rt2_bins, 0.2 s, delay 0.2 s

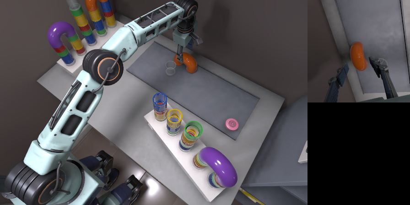R 774 -29 136, 20 -1 -98, -98 1 -20, 72. Base. Camera 223 -290 827, 32 29 -90, 60 -80 -5

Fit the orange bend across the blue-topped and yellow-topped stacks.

0 132 129 113 129 129 128 121 128 128 128
